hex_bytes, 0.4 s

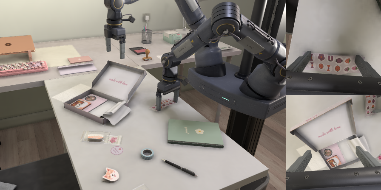R -117 393 1152, 0 100 0, 59 0 -81, 110. L 134 615 1073, 0 100 0, -73 0 -68, 110. Camera 628, 1 47 88, 100 -3 0

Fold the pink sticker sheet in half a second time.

8007FF8008008008000007FA7F97E77F68107E62E9
